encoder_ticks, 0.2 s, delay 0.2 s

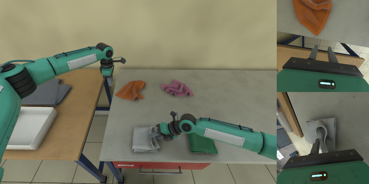R joints 42 51 -77 116 79 -42 51, 424 -77 834, 0 71 -71, 1 -71 -71, 25. L joints 85 26 -93 69 88 -84 -48, 724 171 969, 0 -1 -100, -100 1 0, 34. Torso joints 692. Base. Head 0 46. Camera 137 -1 1484, 69 0 -72, 0 -100 0
2524,2624,1172,3368,2946,1575,2624,25,3017,2346,994,2832,3047,1098,1507,34,692,0,0,2048,2047,2569

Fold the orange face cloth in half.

2530,2659,1178,3380,2966,1558,2607,25,3017,2346,994,2832,3047,1098,1507,34,692,0,0,2048,2047,2569
